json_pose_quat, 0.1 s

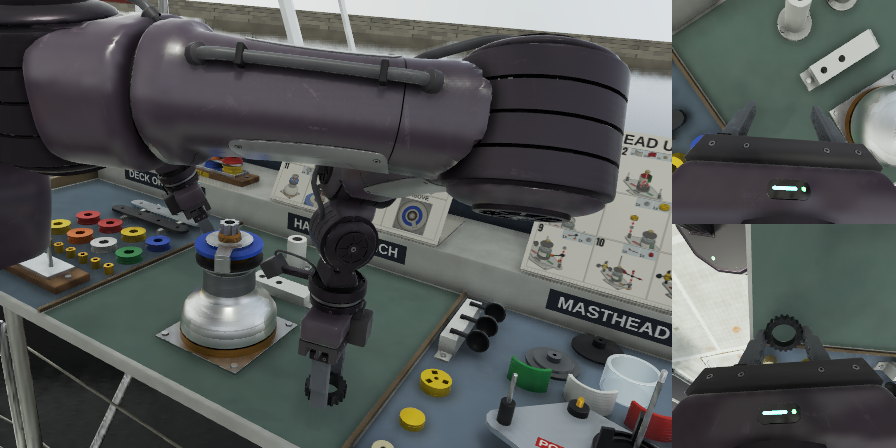R 346 -304 62, 0 2 -100, 98 19 1, 52. L 570 93 84, 34 -25 -91, -60 -80 -1, 80. Base. Camera -148 -561 501, 82 44 -37, 50 -86 8
{"right": {"position": [0.346, -0.304, 0.062], "rotation": [0.003, -0.635, -0.773, -0.008], "gripper": 0.052}, "left": {"position": [0.570, 0.093, 0.084], "rotation": [0.066, 0.925, -0.312, 0.207], "gripper": 0.080}, "base": [0.000, 0.000, 0.000]}

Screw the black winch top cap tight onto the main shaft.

{"right": {"position": [0.361, -0.272, 0.094], "rotation": [0.009, -0.594, -0.805, -0.007], "gripper": 0.041}, "left": {"position": [0.570, 0.094, 0.083], "rotation": [0.066, 0.925, -0.312, 0.206]}}
